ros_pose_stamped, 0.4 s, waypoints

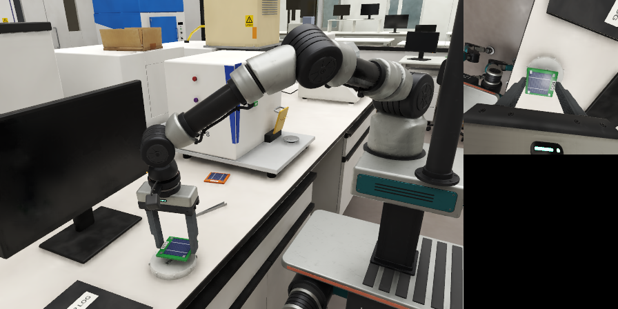R 421 463 55, 4 -14 -99, 96 28 0, 79. Camera -70 996 574, 49 -79 -37, -86 -52 -2
pose: {position: {x: 0.4214, y: 0.4629, z: 0.0554}, orientation: {x: 0.598, y: 0.798, z: -0.043, w: 0.057}}
gripper: {position: 0.0789}

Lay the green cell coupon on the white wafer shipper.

pose: {position: {x: 0.4214, y: 0.4700, z: 0.0342}, orientation: {x: 0.598, y: 0.798, z: -0.039, w: 0.055}}
gripper: {position: 0.0711}
